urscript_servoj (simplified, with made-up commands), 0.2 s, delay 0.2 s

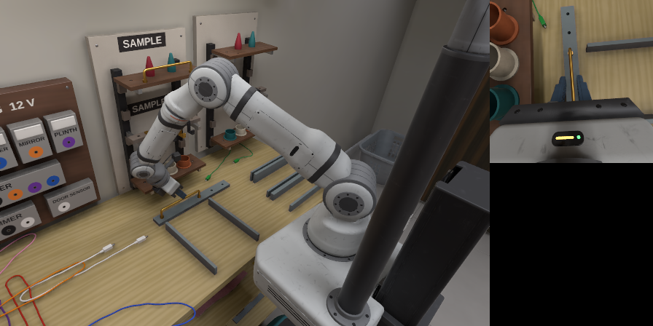R joints -29 56 92 -40 55 144, 582 151 78, 5 -57 -82, -100 -8 0, 20. Torso joints 611. Base. Camera -169 586 793, 59 -59 -55, -67 -74 8
servoj([-0.4985, 0.9780, 1.6020, -0.6906, 0.9640, 2.5064])
rq_move(208)
set_torso([0.611])
set_base([0.000, 0.000, 0.0000])

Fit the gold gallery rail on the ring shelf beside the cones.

servoj([-0.4983, 1.0318, 1.5825, -0.7066, 0.9375, 2.5334])
set_base([0.000, 0.000, -0.0005])
